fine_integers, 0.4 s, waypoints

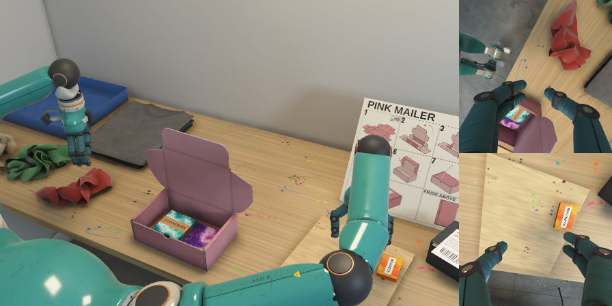R 546 -465 124, -2 1 -100, 21 -98 -1, 90, tips 0 -55 146, 12 53 147, -12 53 147. L 430 236 217, 0 0 -100, 88 47 0, 29, tips 0 23 145, 12 -23 147, -12 -23 147. Base. Camera -320 -630 954, 71 41 -57, 47 -88 -4
54570,-46539,12429,-31139,-3362,223,9007,0,-5461,14575,1151,5259,14670,-1151,5253,14682,43047,23553,21693,16210,26881,-60,2852,0,2295,14507,1151,-2255,14692,-1152,-2281,14670,0,0,0

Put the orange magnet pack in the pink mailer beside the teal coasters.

58115,-53674,12297,-31367,130,186,9080,0,-5451,14580,1151,5292,14667,-1151,5286,14679,43052,23556,21693,16214,26884,-66,2845,0,2361,14469,1151,-2243,14698,-1151,-2269,14675,-4,-1,0
